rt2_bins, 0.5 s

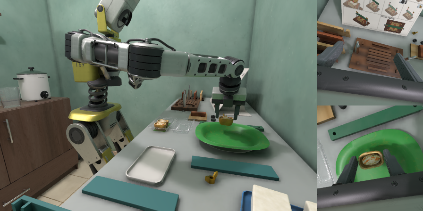R 568 -67 85, 7 42 -91, 99 -15 0, 56. L 314 501 247, 76 -4 -65, -4 -100 1, 110. Base. Camera 454 -725 275, -24 94 -23, 97 24 -1

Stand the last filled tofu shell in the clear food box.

0 39 147 145 128 128 135 126 128 128 128 128 128 128 0 128 128 128
